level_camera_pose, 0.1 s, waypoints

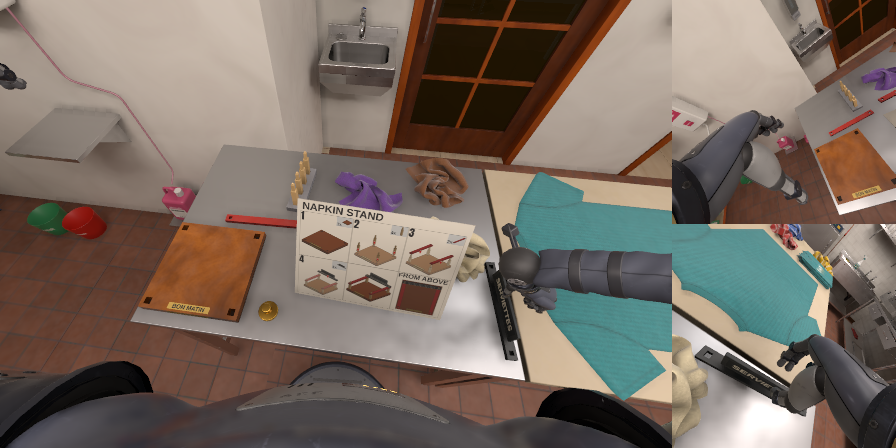R 466 688 225, 0 100 0, 99 0 -10, 34, tips 15 22 124, 24 70 125, 6 72 125, -10 40 66, -22 39 59. L -442 203 304, 0 100 0, -5 0 -100, 96, tips 15 12 123, 21 -106 124, 4 -106 125, -13 -107 122, -28 -104 102. Base. Head 3 57. Camera 790, 0 84 54, 100 0 0
R616672306500600500599500490034t500500500i500500500m500500500r500500500l500500500 L390551326500600500495500400096t500500500i500500500m500500500r500500500l500500500 B500500500 E500500

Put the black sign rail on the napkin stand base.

R616677306500600500600500491035i500501500m500501501l501500500 E499500
